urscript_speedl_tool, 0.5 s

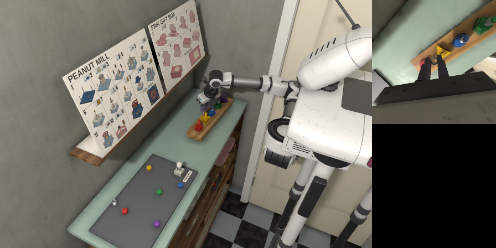R 101 874 1177, -19 95 25, 80 0 59, 17. Base. Camera 1015, 1 64 77, 100 -1 0

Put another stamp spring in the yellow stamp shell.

speedl(in_tool([0.004, 0.040, 0.020, 0.00, 0.00, 0.00]), a=5)
rq_move(255)
set_base([0.000, 0.000, 0.000])
